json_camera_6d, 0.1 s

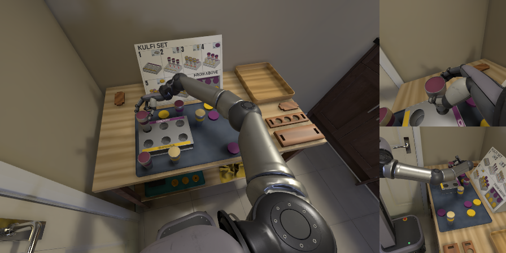R -189 -45 619, -35 94 0, -90 -34 27, 38, tips 12 10 105, 21 62 106, 6 60 105, -8 36 46. Base. Head -19 55. Camera 1425, 0 -57 -82
{"arm": {"position": [-0.189, -0.045, 0.619], "rotation": [-0.252, -0.093, -0.963, -0.901, -0.340, 0.268], "gripper": 0.038, "thumb": [0.012, 0.010, 0.105], "index": [0.021, 0.062, 0.106], "middle": [0.006, 0.060, 0.105], "ring": [-0.008, 0.036, 0.046]}, "base": [0.000, 0.000, 0.000], "head": [-0.340, 0.963]}

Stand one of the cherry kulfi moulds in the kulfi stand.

{"arm": {"position": [-0.190, -0.027, 0.646], "rotation": [-0.257, -0.091, -0.962, -0.901, -0.337, 0.272], "gripper": 0.023, "thumb": [0.018, 0.058, 0.085], "index": [0.018, 0.037, 0.097], "middle": [0.005, 0.038, 0.095], "ring": [-0.008, 0.036, 0.046]}, "base": [0.000, 0.000, 0.000], "head": [-0.338, 0.962]}
